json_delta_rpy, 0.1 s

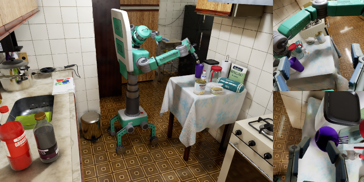R 705 -140 1056, 58 -21 -79, -12 -98 17, 38. L 384 49 1206, 9 -97 -23, -98 -4 -22, 116. Base. Camera -706 -1841 1675, 34 83 -45, 93 -37 2

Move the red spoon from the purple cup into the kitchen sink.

{"right": {"position": {"x": 2.7, "y": -1.5, "z": -4.1}}}
